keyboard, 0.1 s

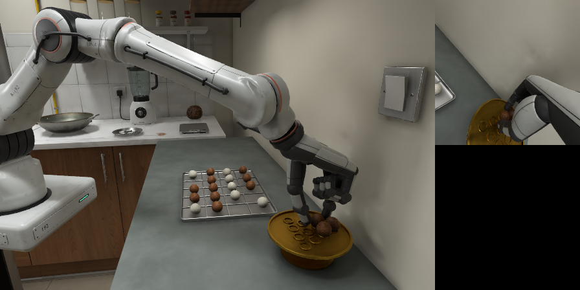R 209 316 527, 7 99 -8, 95 -4 32, 15, tips 22 41 177, 22 91 179, 9 64 92, -14 60 82, -31 58 74. Base. Camera 397, 0 29 96, 100 2 0

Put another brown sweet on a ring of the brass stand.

> z5 thumb 0 1 -1 middle 0 -2 3 ring 0 -1 4 little 0 1 2
